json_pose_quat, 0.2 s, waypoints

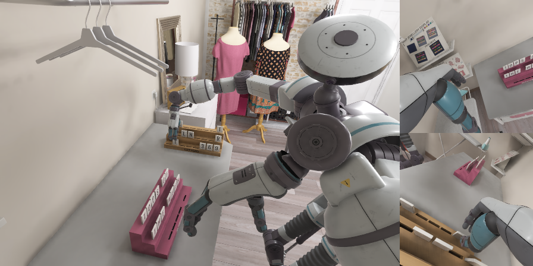R 678 -613 101, -2 -12 -99, 20 97 -12, 19, tips 21 37 153, 30 77 155, 5 77 154. L 459 380 495, -1 -1 -100, -100 1 1, 119, tips 21 14 152, 30 -130 154, 6 -130 154. Base. Camera 529 699 894, -1 -87 -50, -100 -2 5
{"right": {"position": [0.678, -0.613, 0.101], "rotation": [0.004, -0.100, -0.993, 0.061], "gripper": 0.019, "thumb": [0.021, 0.037, 0.153], "index": [0.030, 0.077, 0.155], "middle": [0.005, 0.077, 0.154]}, "left": {"position": [0.459, 0.380, 0.495], "rotation": [0.005, 0.705, -0.709, -0.001], "gripper": 0.119, "thumb": [0.021, 0.014, 0.152], "index": [0.030, -0.130, 0.154], "middle": [0.006, -0.130, 0.154]}, "base": [0.000, 0.000, 0.000]}

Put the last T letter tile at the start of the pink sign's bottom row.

{"right": {"position": [0.678, -0.615, 0.085], "rotation": [0.003, -0.100, -0.993, 0.061], "gripper": 0.013, "thumb": [0.021, 0.039, 0.153], "index": [0.030, 0.072, 0.155], "middle": [0.005, 0.073, 0.154]}, "left": {"thumb": [0.021, 0.013, 0.152]}}
